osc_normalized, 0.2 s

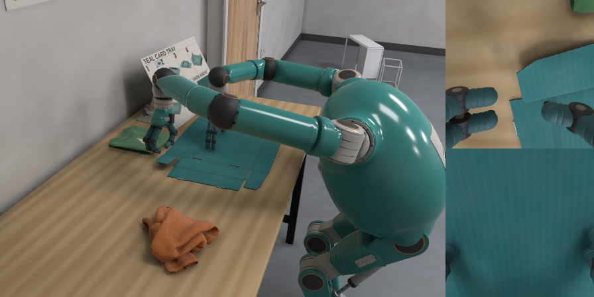R 535 -54 824, 0 -1 -100, 3 100 -1, 126, tips 0 -72 147, 12 73 147, -12 72 148. L 649 196 874, 1 16 -99, -27 -95 -16, 37, tips 0 27 129, 12 -27 130, -12 -27 131. Base. Camera 134 1285 1548, 24 -84 -48, -96 -29 3

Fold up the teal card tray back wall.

[-0.021, 0.075, -0.001, 0.000, 0.000, 0.000, -1.00, 0.000, -0.009, -0.005, 0.000, 0.007, 0.000, 0.000, 0.009, -0.008, 0.005, 0.081, 0.003, -0.057, 0.041, -0.184, 0.42, 0.000, 0.000, 0.000, 0.000, 0.000, 0.000, 0.000, 0.000, 0.000, 0.000, 0.000, 0.000]
